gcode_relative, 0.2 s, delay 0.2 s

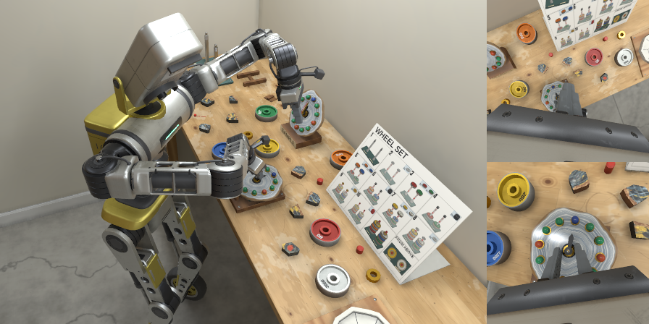R 295 222 80, 17 43 -89, 93 -38 0, 26. L 414 236 340, 29 5 -96, 15 -99 0, 0. Base. Camera 638 -797 1088, -27 70 -66, 93 38 2

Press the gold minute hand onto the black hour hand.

T1 G91 G1 X13.3 Y-42.9 Z7.1 A-0.4 B0.6 C-6.1 S25.8
